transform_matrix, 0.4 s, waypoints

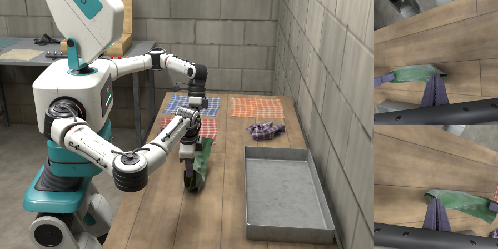R 431 -96 94, 3 34 -94, 9 94 34, 2. L 450 105 118, -4 -34 -94, 9 93 -34, 2. Base. Camera 432 -1441 876, -1 91 -41, 100 1 0
right matrix: -0.996 0.087 0.032 0.431 0.092 0.935 0.342 -0.096 0.000 0.343 -0.939 0.094; gripper: 0.002
left matrix: -0.995 0.088 -0.038 0.450 0.096 0.935 -0.343 0.105 0.005 -0.345 -0.939 0.118; gripper: 0.002
base: 0.000 0.000 0.000

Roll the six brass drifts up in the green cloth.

right matrix: -0.996 0.086 0.031 0.423 0.091 0.936 0.341 -0.096 0.000 0.343 -0.939 0.087; gripper: 0.001
left matrix: -0.995 0.088 -0.039 0.438 0.097 0.935 -0.342 0.106 0.006 -0.344 -0.939 0.108; gripper: 0.000
